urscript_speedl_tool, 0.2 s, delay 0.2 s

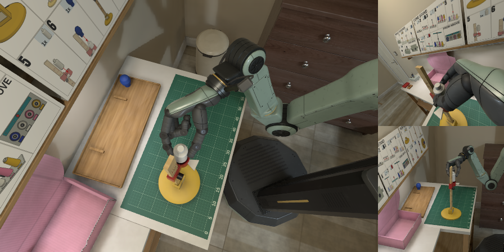R -25 497 125, -11 56 -82, -99 -4 11, 16, tips 19 32 148, 20 81 150, 8 54 76, -14 52 67. Base. Camera 810, -1 94 35, 100 1 0

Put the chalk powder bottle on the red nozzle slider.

speedl(in_tool([-0.027, 0.002, 0.021, 0.02, -0.01, 0.02]), a=5)
rq_move(252)
set_thumb([0.000, 0.000, 0.000])
set_index([0.000, 0.000, 0.000])
set_middle([0.000, 0.000, 0.000])
set_ring([0.000, 0.000, 0.000])
set_base([0.000, 0.000, 0.00])
